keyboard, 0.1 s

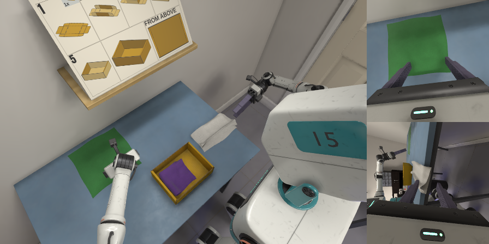R 307 965 688, -69 38 -62, 28 93 25, 59. L -257 922 375, -30 88 36, 76 0 65, 115. Base. Camera 969, 2 84 54, 100 -2 0

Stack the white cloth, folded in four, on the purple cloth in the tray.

R> a3 f1 s3
